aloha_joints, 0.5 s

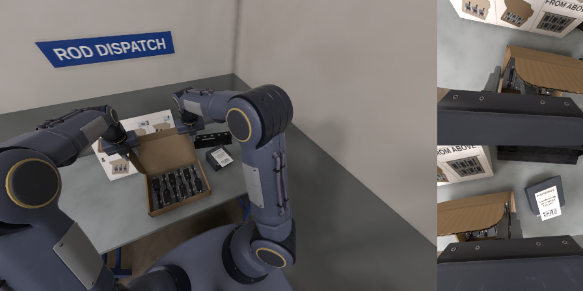R joints -40 36 -31 83 -5 62 20, 531 -107 1102, 15 -1 -99, -7 -100 0, 2. L joints -40 35 -39 84 -1 62 11, 534 154 1100, 14 1 -99, 9 -100 0, 34. Torso joints 576. Base. Head -23 48. Camera 45 -31 1588, 61 -26 -75, -39 -92 0
[-0.693, 0.608, -0.675, 1.464, -0.009, 1.075, 0.195, 0.31, -0.693, 0.620, -0.533, 1.444, -0.094, 1.089, 0.345, 0.02, 0.576, 0.000, 0.000, 0.000, -0.405, 0.841]

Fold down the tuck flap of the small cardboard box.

[-0.652, 0.538, -0.606, 1.274, 0.004, 1.304, -0.070, 0.00, -0.522, 0.572, -0.388, 1.435, -0.102, 1.098, -0.292, 0.00, 0.576, 0.000, 0.000, 0.000, -0.405, 0.841]
